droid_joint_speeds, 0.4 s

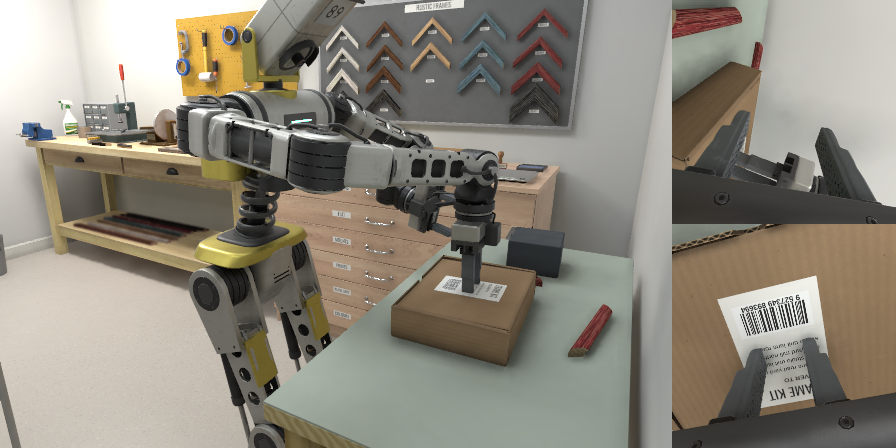R joints 84 15 -93 74 84 -83 59, 510 -43 68, 4 0 -100, -2 100 0, 34. L joints 53 56 -96 135 -34 -68 9, 439 130 129, 95 -24 -17, 18 1 98, 60. Torso joints 447. Base. Camera 711 -847 417, -50 82 -29, 86 52 -1

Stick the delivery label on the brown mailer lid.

[0.02, 0.16, 0.01, 0.47, -0.03, -0.05, 0.31, 0.69, 0.10, 0.24, 0.04, -0.03, 0.08, 0.27, 0.10, 0.46, -0.002, 0.000, 0.000, 0.000]
